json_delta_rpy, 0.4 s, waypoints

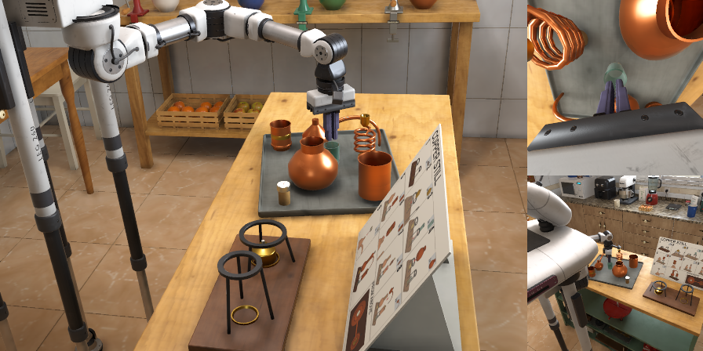R 729 228 906, 0 1 -100, -77 -64 0, 5. Base. Camera 1115 -1192 1592, -33 81 -48, 94 34 -6

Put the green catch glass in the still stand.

{"arm": {"position": {"x": 0.2, "y": 0.0, "z": -2.1}, "rotation": {"roll": 0.1, "pitch": 0.0, "yaw": -0.1}, "grip": 0.07}, "base": {"forward": -0.1, "left": -0.1, "turn_left": 0.0}}
